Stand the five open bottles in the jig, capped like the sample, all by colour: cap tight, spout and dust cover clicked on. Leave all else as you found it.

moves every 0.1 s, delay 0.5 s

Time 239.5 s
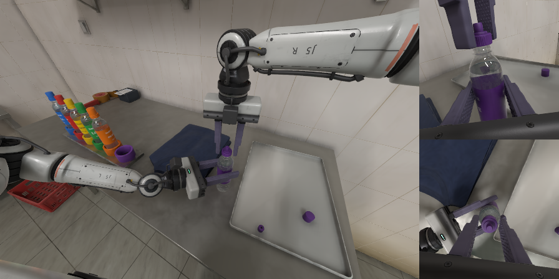C540 R514578327500600500600500492040e572506279 L522599330592517536537500407051e393554297 E514540

R500500500500446500500
R500500500500446500500
R500500500500447500500e502505501
R500500500500447500500
R500501500500446500500
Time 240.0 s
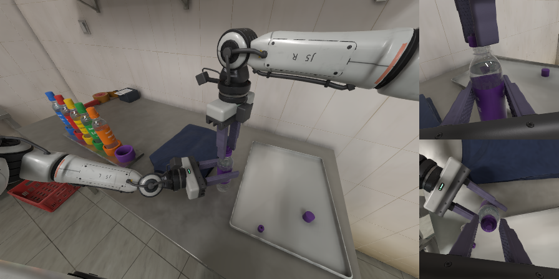C540 R514578327500600500560500580040e573511281 L522599330592517536537500407051e393554297 E514540

R500501500500446500500
R500500500500446500500
R500500500500446500500
R500500500500447499500
R500500500500450499460
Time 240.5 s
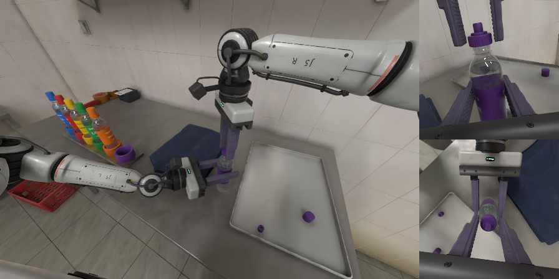C540 R514578327500600500465500594040e574515283 L522599330592517536537500407051e393554297 E514540

R500500500500468500500
R500500500
hold
hold
hold
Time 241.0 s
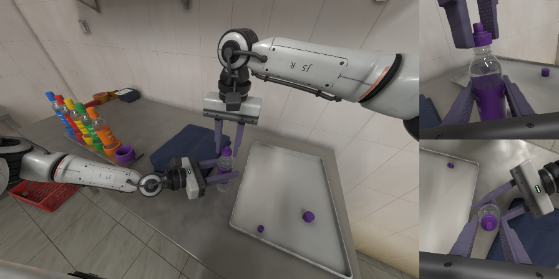C540 R514578327500600500401500512040e574520284 L522599330592517536537500407051e393554297 E514540

hold
hold
R500500500500522500500e500494498
R500500500500545500500 L500500500500500500496
R500500500500554500500
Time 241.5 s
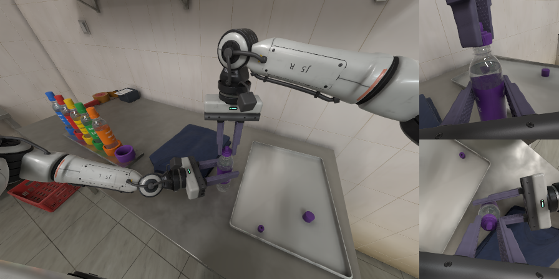C540 R514578327500600500400500502030e575520284 L522599330592517536537500407051e393554297 E514540

R500500500500554500500
R499501500500554500500
R499501500500554500500
R499501500500554500500
R500501500500554501500
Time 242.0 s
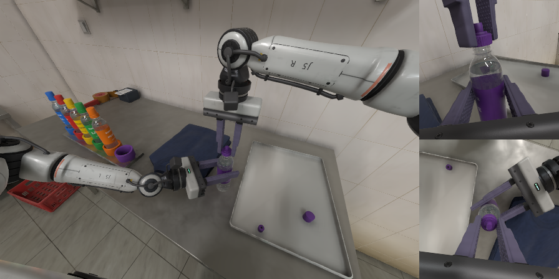C540 R514578327500600500410500544030e574518283 L522599330592517536537500407051e393554297 E514540

R500501500500554501500e500490497
R499501501500554501500
R499501501500554500500
R499501501500554500500
R499501501501555501500
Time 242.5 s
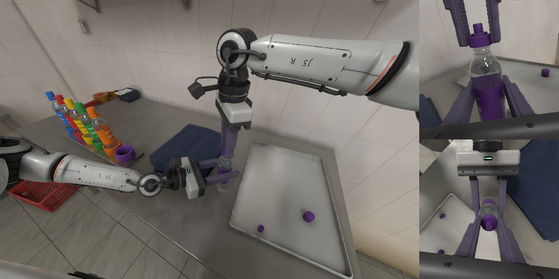C540 R514578327501600500489500599030e574515283 L521599330592516536537500407050e393554297 E514540

R500501501501555501500
R500501501500554501500
R499501501500554500500
R499501501500554500500
R500501501501554500500
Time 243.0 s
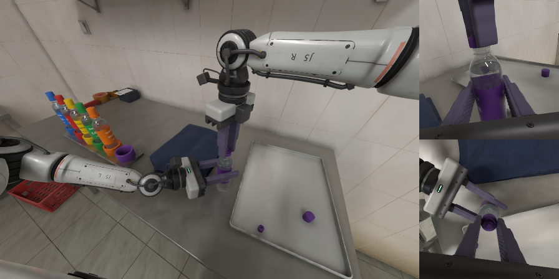C540 R514578327501600500579500562030e573511281 L521599330592517536537499407050e393554297 E514540

R500501501501554500500e496488495
R500501501500553500500
R500501501500549500500
R500501501500543500500
R500501501500537500500
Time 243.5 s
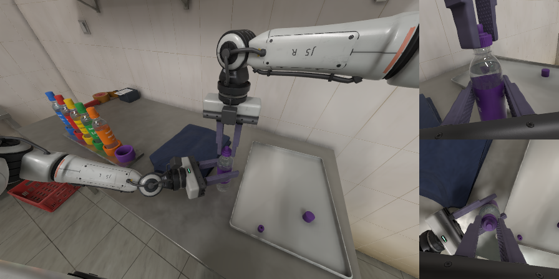C540 R514578326500600500594500465030e572507280 L522599330592517536537500407050e393554297 E514540

R500501501500532500500
R501501501500528500500
R501501502500524500500
R501502502501515500500
hold
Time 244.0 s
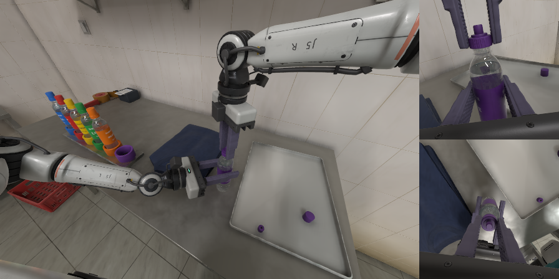C540 R513579326500600500533500406030e569502277 L522599329592517535535500406050e393554297 E514540

hold
hold
R500500500500500500500
hold
hold
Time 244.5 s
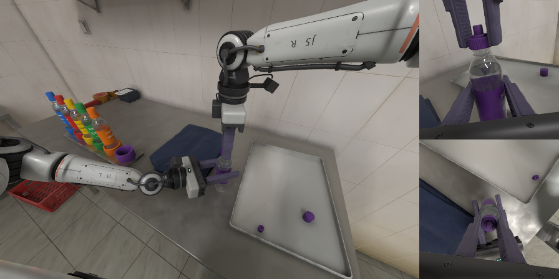C540 R513579326499600500497499400030e568499276 L522599330592517535535500406051e393555297 E514540

hold
R500500500500500500500
hold
hold
hold
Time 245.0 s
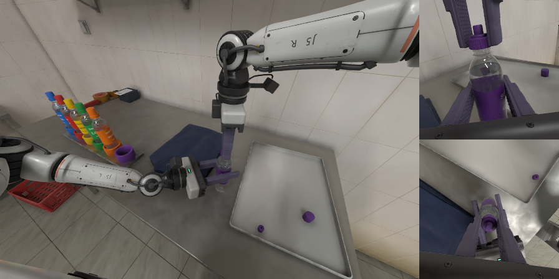C540 R513579326499600499497499400030e568499276 L522599330592517535536500407051e393555297 E514540

hold
R500500500500500500513
hold
hold
hold
hold
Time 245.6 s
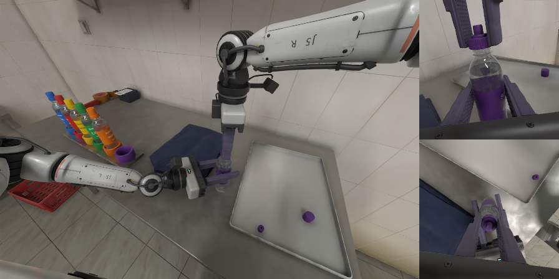C540 R513579326499600499497499400030e568499276 L522599330592517536536500407051e393555297 E514540

hold
R501493501500501500500
R503482502501502499500
R511474499501500499500
R525473493500496500500
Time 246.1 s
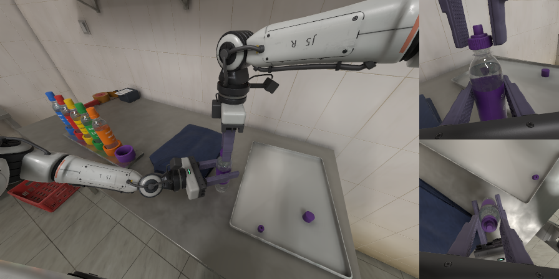C540 R513579326499600499497499400043e568499276 L522599329592516536537500407051e393555297 E514540

R538488488500490500500
R544513485500483500500
R542532480499477500487
R536540474499473500500
R527541468500471500500
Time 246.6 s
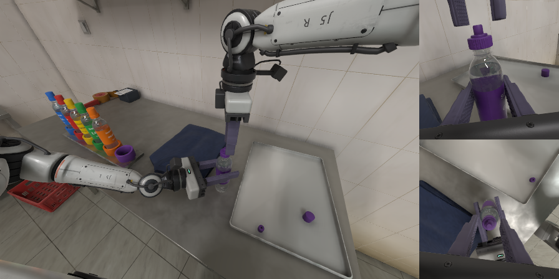C540 R517570326500600500497500400043e569496274 L522599329592516536537500407051e393555297 E514540

R517540462500471499500
R508539458500471499500
R502540457499471500500
R500543461499473500500e509514501
R499548468500476500500
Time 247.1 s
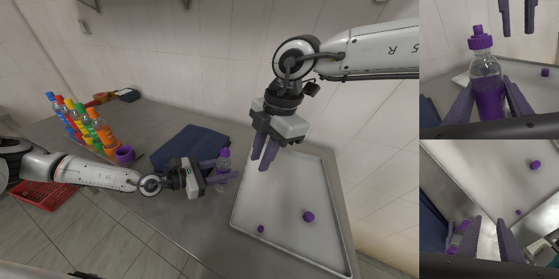C540 R539584313499600500540501409030e596500266 L521599329592517536537500407051e393554297 E514540

R499546478500481500500
R499538489499489500500
R500525496500495500500
R501511499
R500502500500500500500
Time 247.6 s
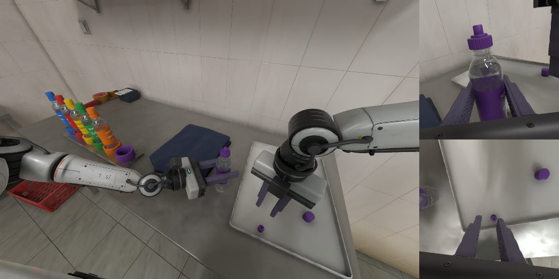C540 R541605294500600500578500437030e603506264 L521599330592517536537500407051e393554297 E514540

hold
hold
hold
R500510500
R500520500500500500480
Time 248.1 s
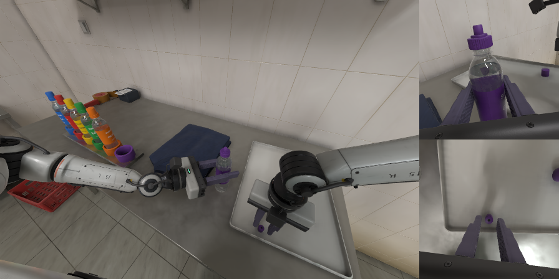C540 R541619289500600500587500450030e603514269 L521599330592517536537500407051e393554297 E514540

R500516500
R500505500
hold
hold
hold
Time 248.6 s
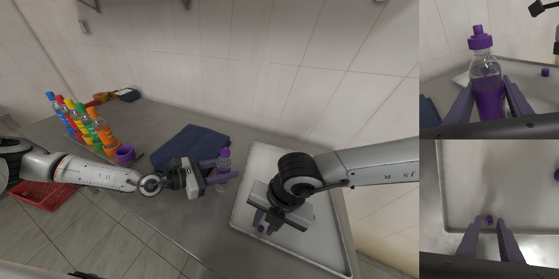C540 R540622289500600500587500450030e602515270 L522599330592517536537500407051e393554297 E514540

hold
hold
R500486500500500500490
R499471502500501500500e502481491
R495456507500504500500
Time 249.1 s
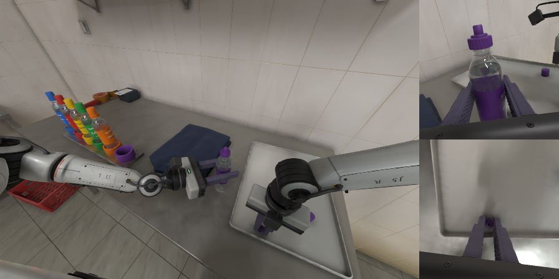C540 R541624289500600500587500450016e602517271 L522599330592517536537500407051e393554297 E514540

R491446512500506500500
R485444520499508500500
R480446527499509500500
R476450532499510500500
R473453535500510500500
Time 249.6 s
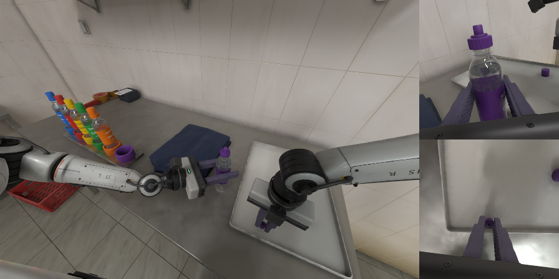C540 R540616290500600500586500449016e602513269 L521599330592517536537500407051e393554297 E514540

R472455537500510500500
R472457537501510500500
R471460538501509500500
R472466538501508500500
R479487530501505500500
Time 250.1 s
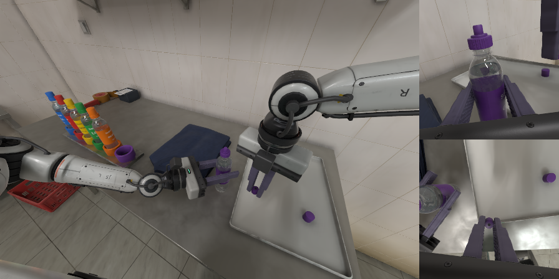C540 R530587303500600499576500435016e596502267 L522599330592517536537500407051e393554297 E514540

R487507519501502500500
R495511509
hold
hold
hold
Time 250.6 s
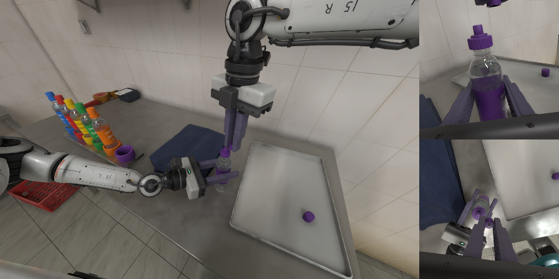C540 R515566323500600499565499424016e574498274 L522599330592517536537500407051e393555297 E514540

hold
hold
R500502500
R500505500
R500506500
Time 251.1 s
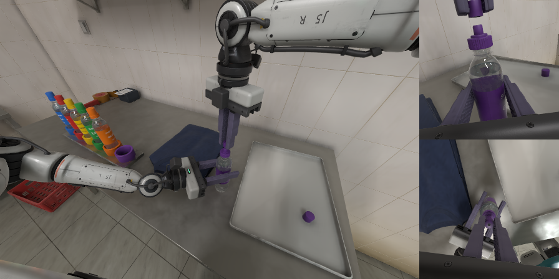C540 R513569326500600500564500423016e569500276 L522599330592517536537500407051e393555297 E514540

R500506500
R500506500
R500506500
hold
hold
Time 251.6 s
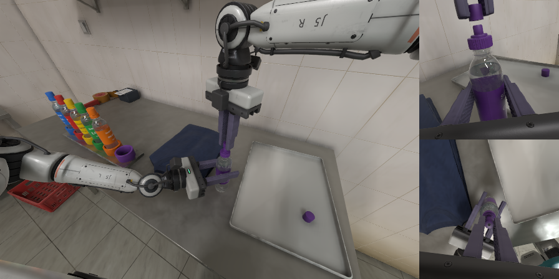C540 R513571326500600500564500423016e569500277 L522599330592517536537500407051e393554297 E514540

hold
R500504500
R500508500
R500511500
R500514500
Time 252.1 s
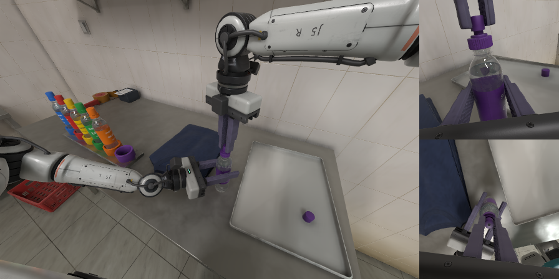C540 R513573326500600500564500423016e570501277 L522599330592517536537500407051e393554297 E514540

R500515500
hold
R501509501
R501503501
R501500501
R500497500
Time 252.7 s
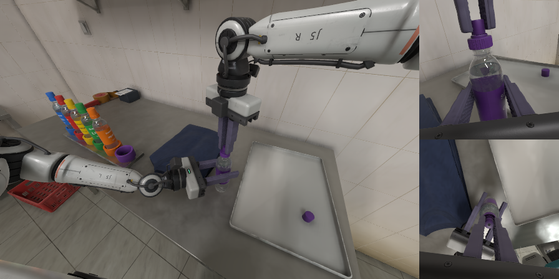C540 R512574326500600501564501423016e570502278 L522599330592517536537500407051e393555298 E514540

R500497500
L500500500500500500500
hold
hold
R500500500
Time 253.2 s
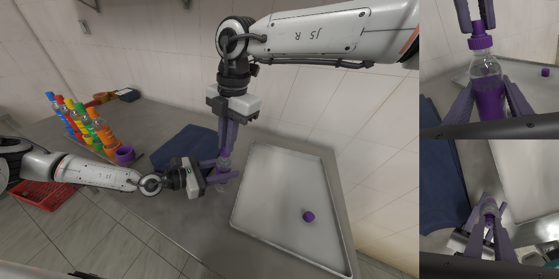C540 R513574326500600500564500423016e570502277 L522599330592517536537500407051e393554297 E514540

hold
hold
hold
R500500500
hold
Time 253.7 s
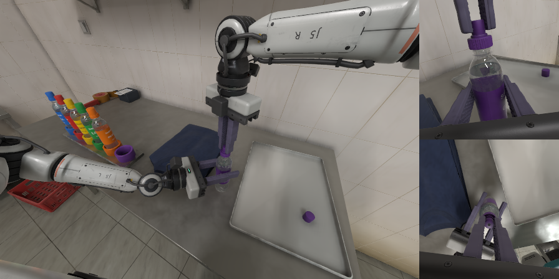C540 R513574326500600500564500423016e570502277 L522599330592517536537500407051e393554297 E514540

hold
hold
R500500500500500500523
hold
hold
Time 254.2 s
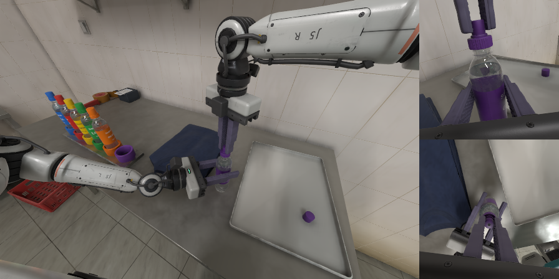C540 R513574326500600500564500423016e570502277 L522599330592517536537500407051e393554298 E514540

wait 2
R502492500
R504479500
R518479501
R537492501500501500500
R550508502500502500500
R553522502499503500500
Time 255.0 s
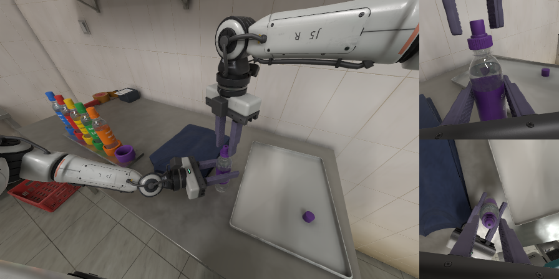C540 R513574326500600500564500423039e570502277 L522599330592517536537500407051e393554297 E514540

R551530500499503500500
R550533496500504500500 L500500500
R548534491500504500500
R546534485500504499500
R543534479500504499500
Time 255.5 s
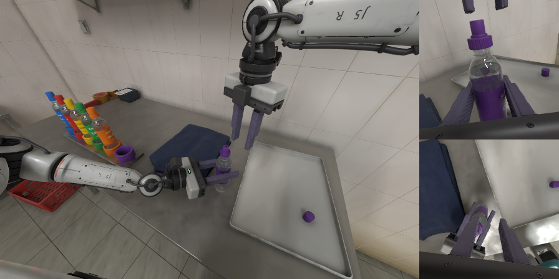C540 R526569327500600500563500422039e580500274 L522599330592517536537500407051e393554298 E514540

R541533472500504500500e534509474
R538533467500504500500
R535532465500503499500
R533533465499503499500
R531534466499503500500e528523471
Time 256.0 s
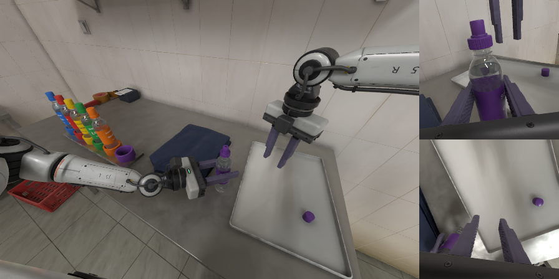C540 R553587323500600500557500418039e601507266 L521599329592517536537500407051e393554297 E514540

R524532472500502500500e524524474
R516528481500501500500e514518484
R508518491e505511495
R503508498
R500501500
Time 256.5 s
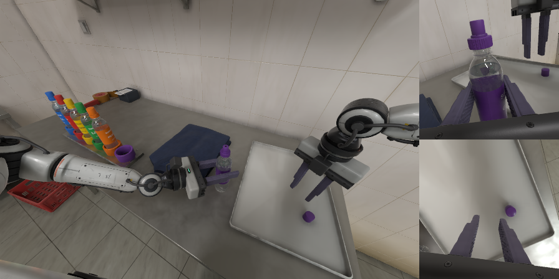C540 R574605306500600500552500414039e619514251 L521599330592517536537500407051e393554297 E514540

hold
hold
hold
R501507501
R501514501e500510504
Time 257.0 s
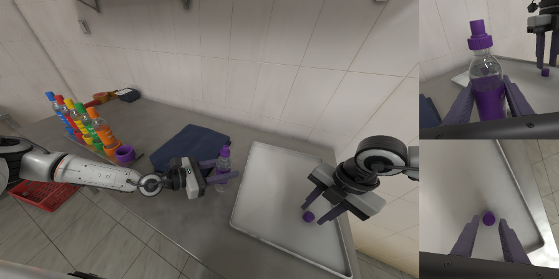C540 R581617297500600500550500413039e627523243 L522599329592517536537500407051e393554297 E514540

R500517500e502515503
R500516500e501513503
R500510500
R500503500
hold
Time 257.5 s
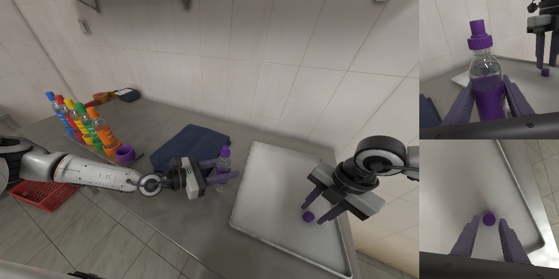C540 R581618297500600500550500413039e627523244 L522599330592517536537500407051e393554297 E514540

R500500500500500500478
hold
hold
hold
hold
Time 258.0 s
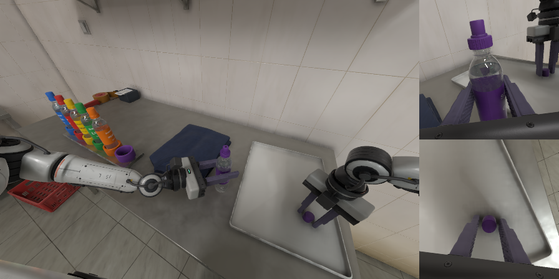C540 R582624297500600500550500413039e627528245 L522599329592517536537500407051e393554297 E514540

hold
R498488501500500500492
R494476503
R482467507500497500500
R469463513500494500500
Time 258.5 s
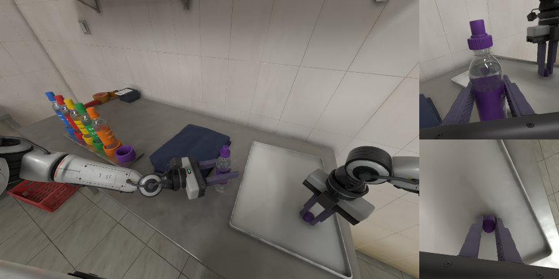C540 R582624297500600500550500413023e627528245 L522599330592517536537500407051e393554297 E514540

R462462516500492500500
R459463517499491500500
R457463518500492500500e470478529
R456464519500494500500e468478527
R457464518e467480524
